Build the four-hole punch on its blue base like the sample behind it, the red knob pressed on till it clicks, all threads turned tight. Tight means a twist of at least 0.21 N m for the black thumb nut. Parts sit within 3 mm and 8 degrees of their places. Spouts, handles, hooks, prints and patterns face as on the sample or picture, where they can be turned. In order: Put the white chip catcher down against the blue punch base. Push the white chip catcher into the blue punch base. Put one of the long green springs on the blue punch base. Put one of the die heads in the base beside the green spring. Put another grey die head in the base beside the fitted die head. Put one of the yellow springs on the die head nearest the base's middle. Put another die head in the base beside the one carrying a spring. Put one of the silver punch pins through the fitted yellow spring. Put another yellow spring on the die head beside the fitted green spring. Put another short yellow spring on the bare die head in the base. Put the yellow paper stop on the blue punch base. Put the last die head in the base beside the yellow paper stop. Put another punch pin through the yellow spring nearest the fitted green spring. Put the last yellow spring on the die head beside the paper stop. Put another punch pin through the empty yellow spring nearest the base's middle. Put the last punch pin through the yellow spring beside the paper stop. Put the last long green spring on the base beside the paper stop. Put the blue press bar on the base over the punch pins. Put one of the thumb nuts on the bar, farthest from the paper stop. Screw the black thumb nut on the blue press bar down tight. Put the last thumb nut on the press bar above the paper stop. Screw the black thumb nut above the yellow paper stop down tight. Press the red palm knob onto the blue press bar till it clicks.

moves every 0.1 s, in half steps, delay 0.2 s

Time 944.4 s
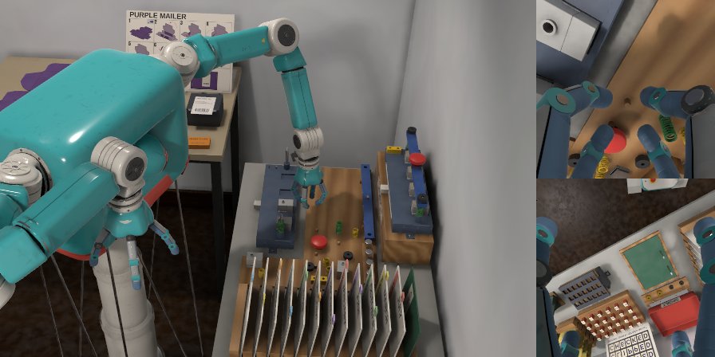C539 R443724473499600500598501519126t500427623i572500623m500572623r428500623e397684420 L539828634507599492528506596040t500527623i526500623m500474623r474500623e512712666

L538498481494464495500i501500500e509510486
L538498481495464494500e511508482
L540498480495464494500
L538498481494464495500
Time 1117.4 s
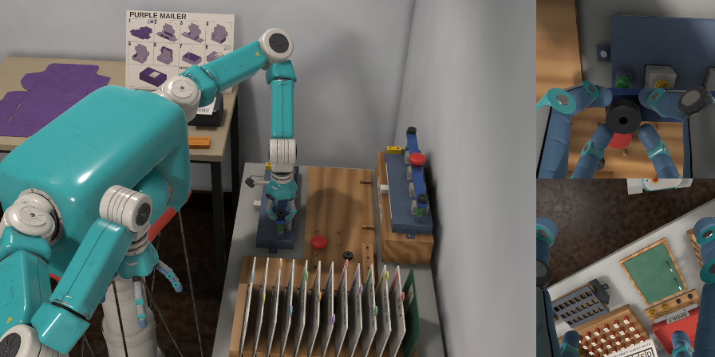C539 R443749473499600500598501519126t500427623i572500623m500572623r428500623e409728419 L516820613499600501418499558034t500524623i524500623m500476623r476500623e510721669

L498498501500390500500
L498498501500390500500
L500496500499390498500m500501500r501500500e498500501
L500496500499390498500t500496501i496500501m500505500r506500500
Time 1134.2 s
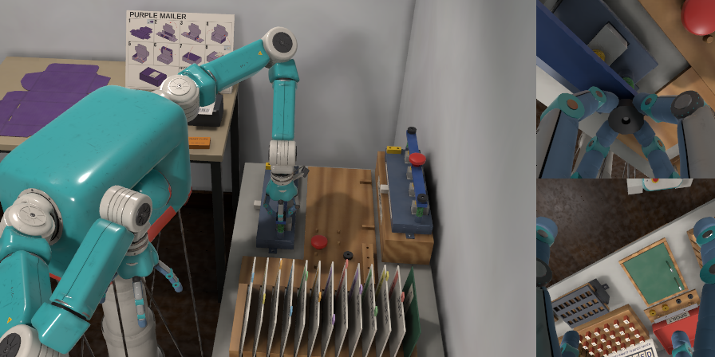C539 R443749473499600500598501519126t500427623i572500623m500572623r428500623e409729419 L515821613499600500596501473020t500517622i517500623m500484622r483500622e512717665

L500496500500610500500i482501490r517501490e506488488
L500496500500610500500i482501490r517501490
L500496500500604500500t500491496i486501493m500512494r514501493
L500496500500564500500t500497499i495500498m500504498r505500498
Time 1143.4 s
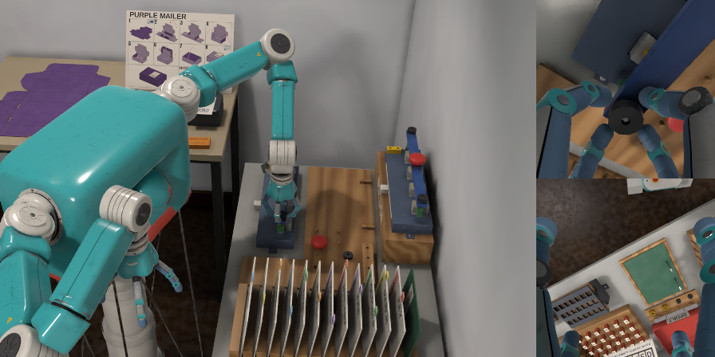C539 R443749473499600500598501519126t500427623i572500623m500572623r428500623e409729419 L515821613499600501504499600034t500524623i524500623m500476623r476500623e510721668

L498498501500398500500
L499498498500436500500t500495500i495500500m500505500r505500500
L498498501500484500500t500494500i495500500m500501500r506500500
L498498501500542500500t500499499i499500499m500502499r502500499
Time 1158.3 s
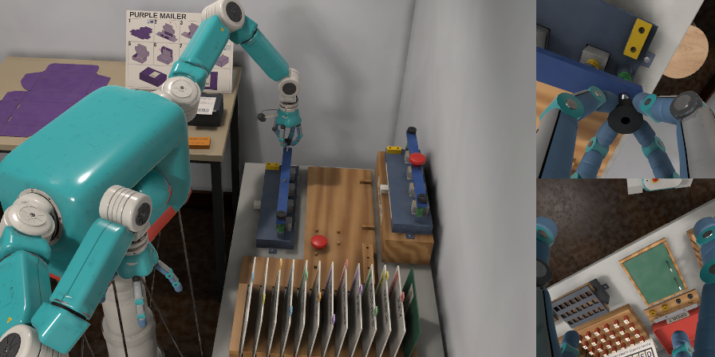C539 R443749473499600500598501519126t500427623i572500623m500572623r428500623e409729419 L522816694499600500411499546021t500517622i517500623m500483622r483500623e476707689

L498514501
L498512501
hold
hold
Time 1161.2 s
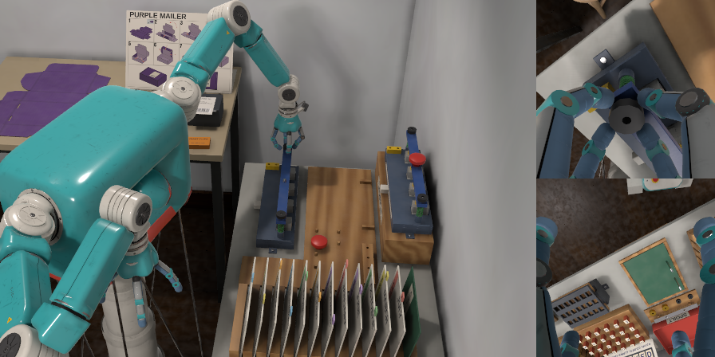C539 R443749473499600500598501519126t500427623i572500623m500572623r428500623e409729419 L522820694500600501599500511032t500522623i522500623m500477623r477500623e479708688

L500498500500394500500t500501500m500499500
L498498501502390499500
L500498503502390499500t500501500
L500498500499390498500
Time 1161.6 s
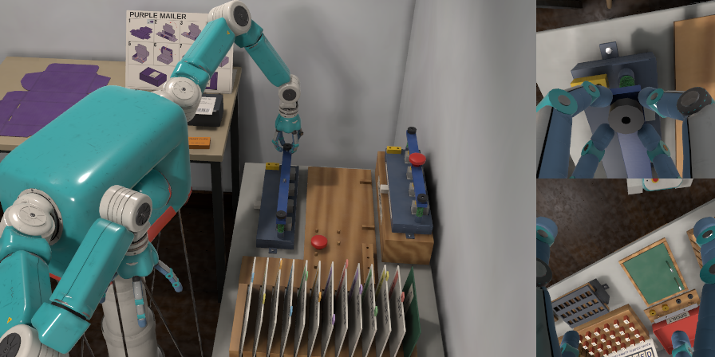C539 R443749473499600500598501519126t500427623i572500623m500572623r428500623e409729419 L522820694499600501573500569034t500523623i524500623m500476623r476500623e480708688

L500498500499390498500
L500498500500390500500
L500496500500390500500
L498498501502392499500
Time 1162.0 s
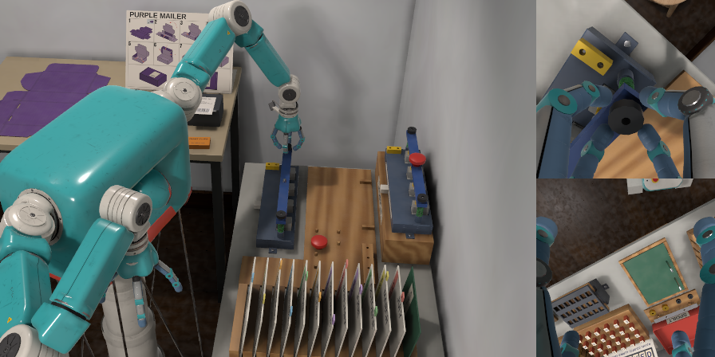C539 R443749473499600500598501519126t500427623i572500623m500572623r428500623e409729419 L522820694500600501497499600035t500524623i524500623m500476623r476500623e480708687

L498498501502390499500
L500498500500388500500
L500498500499390498500
L498498501499390498500
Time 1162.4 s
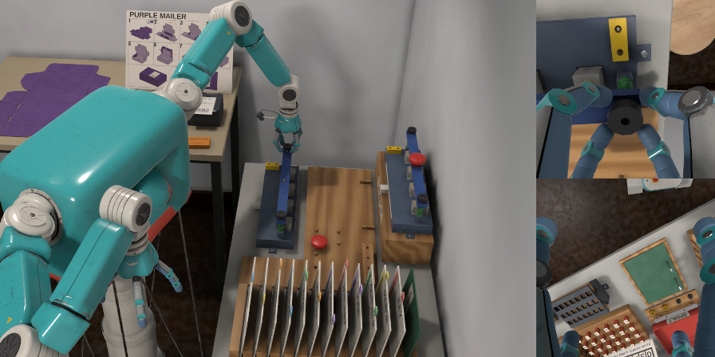C539 R443749473499600500598501519126t500427623i572500623m500572623r428500623e409729419 L522820694499600501424499565035t500524623i524500623m500476623r476500623e481708687

L500496500500390500500
L500498500502390499500
L500498500502390499500
L498498501500390500500
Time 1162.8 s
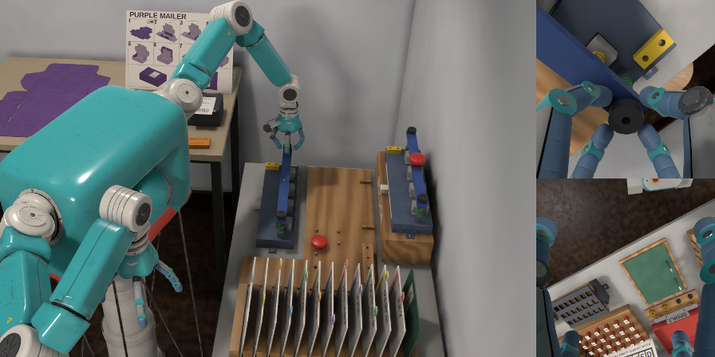C539 R443749473499600500598501519126t500427623i572500623m500572623r428500623e409729419 L523820694499600501401499488035t500524623i524500623m500476623r476500623e481708687

L500498500499390498500
L498498501500392497500
L499498498502390499500
L499498498500390500500
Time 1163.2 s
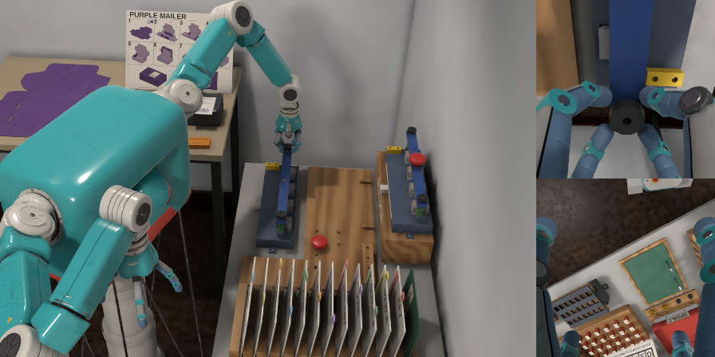C539 R443749473499600500598501519126t500427623i572500623m500572623r428500623e409729419 L523820694499600501443500418035t500524623i524500623m500476623r476500623e481708687

L500498500499390498500
L500498503500390497500
L498498501502390499500e495504504
L500496500500390500500t500496500i495500500m500504500r504500500
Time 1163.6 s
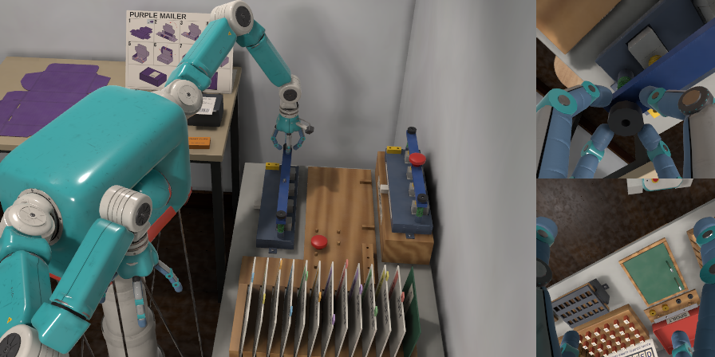C539 R443749473499600500598501519126t500427623i572500623m500572623r428500623e409729419 L523820694499600501522501403035t500524623i524500623m500476623r476500623e481708687

L502496499499390498500t500495500m500505500r505500500
L497498502500398500500i494500500r505500500
L498498501500436500500t500495500i494500500m500505500r505500500
L500498500500486500500t500495500i494500500m500505500r505500500
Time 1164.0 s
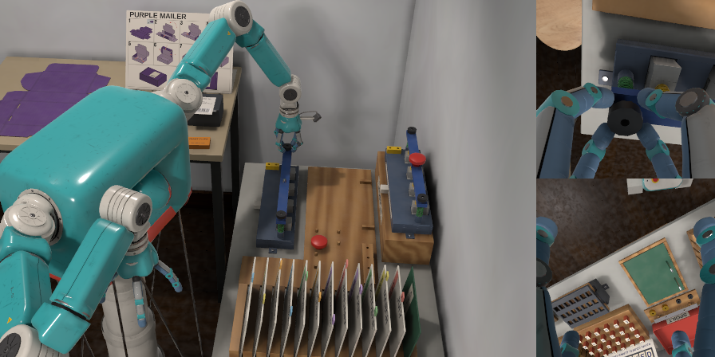C539 R443749473499600500598501519126t500427623i572500623m500572623r428500623e409729419 L523820694499600501587501451028t500520623i520500623m500479623r479500623e481708687

L500498500500542500500t500495500i499500500m500501500r501500500
L500498500500586500500t500495497i490500495m500509496r509500496
L500500500500606500500t500490494i482500490m500518491r518500491
L500500500500608500500t500485491i476500485m500524486r524500486
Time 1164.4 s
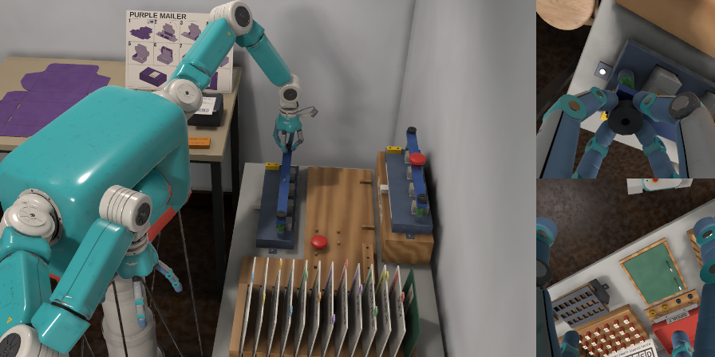C539 R443749473499600500598501519126t500427623i572500623m500572623r428500623e409729419 L523820694499600501584501446023t500517624i518500624m500481624r481500624e481708687

L500498500500610500500t500486492i477500486
L500498500500610500500i478500487m500522487
L500496500500610500500
L500496500500608500500
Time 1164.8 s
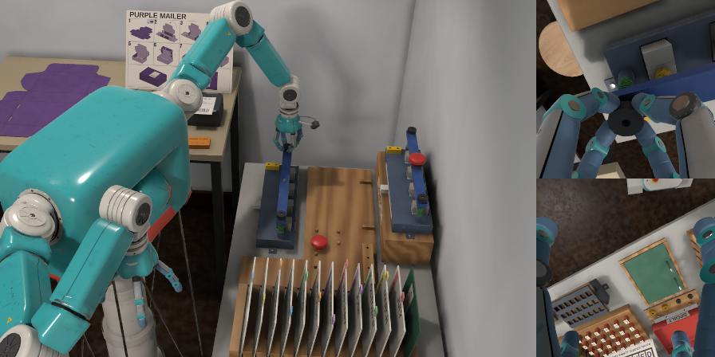C539 R443749473499600500598501519126t500427623i572500623m500572623r428500623e409729419 L523821694500600501517501402020t500516622i516500623m500483623r482500623e481708687

L500498500501608502500
L501498502501610502500
L501496502498610501500
L501496502498608501500
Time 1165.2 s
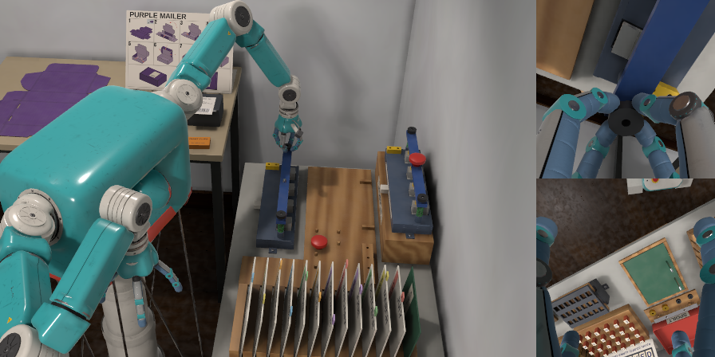C539 R443749473499600500598501519126t500427623i572500623m500572623r428500623e409729419 L523821694499600501439501421020t500516622i516500623m500483623r482500623e481708687

L501498502500608500500
L501496502500608500500
L501496502500608500500
L501498502500610500500
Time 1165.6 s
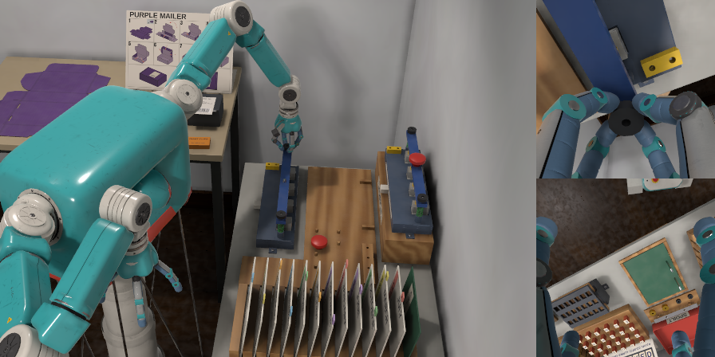C539 R443749473499600500598501519126t500427623i572500623m500572623r428500623e409729419 L522821694499600501400500490020t500517622i516500623m500483622r482500623e481708687

L503496500500608500500
L503496500501610502500
L503498500500610500500
L503496500500610500500
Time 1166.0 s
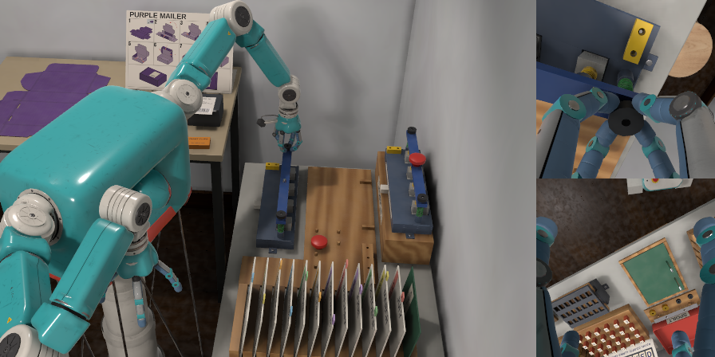C539 R443749473499600500598501519126t500427623i572500623m500572623r428500623e409729419 L522821694499600501425499567020t500517622i516500623m500483622r483500623e481708687

L503496500500610500500
L503498500500608500500e496506505
L503496500500608500500
L502496499500616500500
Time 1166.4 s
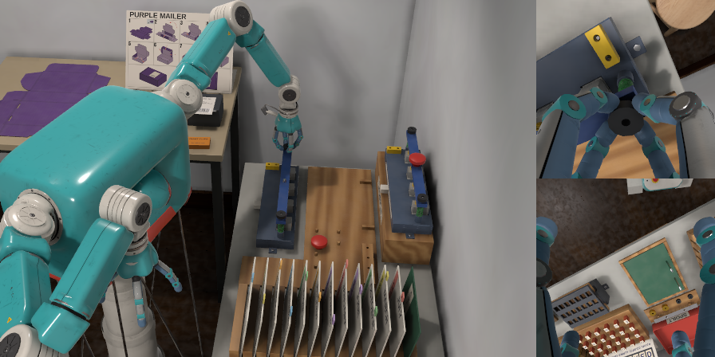C539 R443749473499600500598501519126t500427623i572500623m500572623r428500623e409729419 L522821694499600501498499600020t500516622i516500623m500483622r483500623e481708687

L502498499500612500500
L502498499501610502500
L502496499501610502500
L502496499498602501500t500489495i483500491m500517492r517500491
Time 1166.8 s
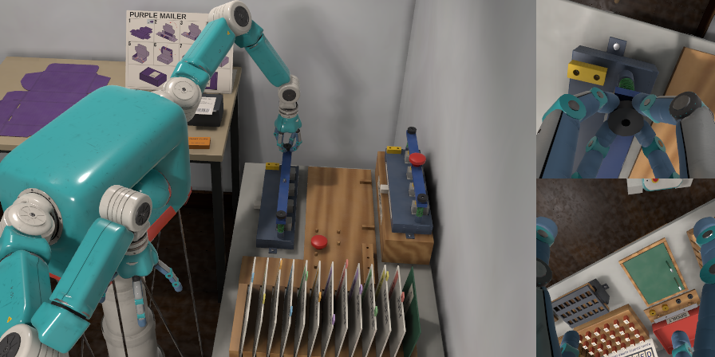C539 R443749473499600500598501519126t500427623i572500623m500572623r428500623e409729419 L522821694500600501573500569020t500516622i516500623m500483622r483500623e480709687

L502498499498564501500t500496499i494500498m500506498r506500498
L502498499500524500500t500501500i501500500m500499500r499500500
Lt500502500i502500500m500498500r498500500
L499498498t500503499i503500499m500498499r497500499
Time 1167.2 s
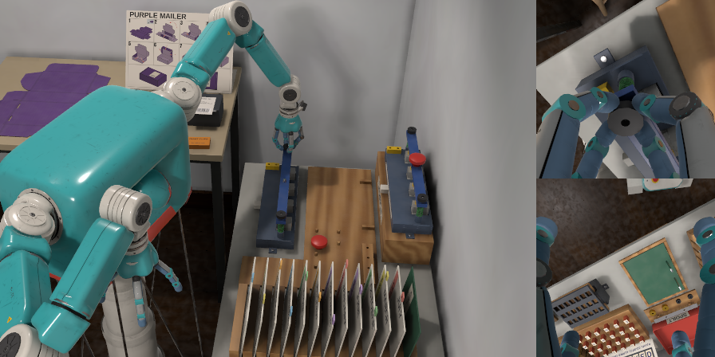C539 R443749473499600500598501519126t500427623i572500623m500572623r428500623e409729419 L523821694499600501599501516022t500517623i517500623m500482623r482500623e481709687

Lt500504500i503500500m500497500r496500500
Lt500504500i506500499m500496499r496500500
L498498501t500504501i504500500m500497500
L498498501500490500500r498500500
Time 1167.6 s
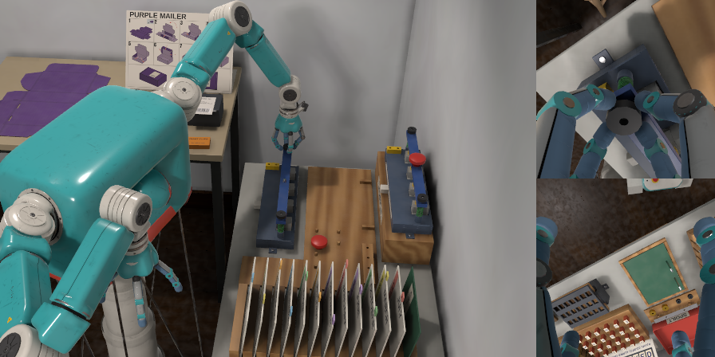C539 R443749473499600500598501519126t500427623i572500623m500572623r428500623e409729419 L523821694499600501599500515029t500521622i521500623m500479623r478500623e480709687

L498498501500450500500
L498498501500410500500
L500498500502392499500
L500498500502390499500
